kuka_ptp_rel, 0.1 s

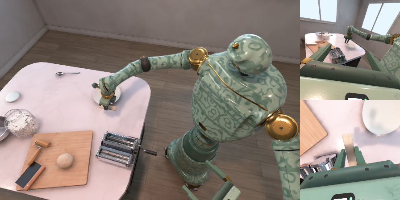R joints 64 47 -48 79 100 -125 -67, 551 -403 160, 14 -14 -98, -76 -65 -1, 28. L joints 46 54 -20 104 -66 74 -73, 454 192 400, 14 -99 -7, -99 -14 -2, 110. Torso joints 430. Camera 669 208 1017, -34 -48 -81, -83 55 2

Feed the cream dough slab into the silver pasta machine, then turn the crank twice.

R: PTP_REL {A1 1.55, A2 -2.76, A3 -1.60, A4 -0.58, A5 0.27, A6 -1.39, A7 3.12}
R: GRIP(27.3)
